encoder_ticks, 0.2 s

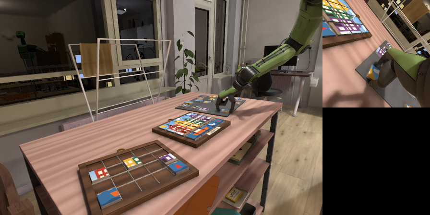R joints -39 50 113 -50 62, 294 -422 23, -5 -13 -99, 91 -41 1, 30, tips 15 16 124, 15 78 125, 7 44 74, -10 41 66. Torso joints 853. Base. Camera 598 535 335, 4 -96 -29, -100 -3 -5
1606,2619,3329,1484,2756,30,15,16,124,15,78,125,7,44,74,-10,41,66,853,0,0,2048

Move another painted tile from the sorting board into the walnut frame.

1606,2619,3329,1484,2757,25,15,18,124,15,75,125,7,43,73,-10,40,65,853,0,0,2048
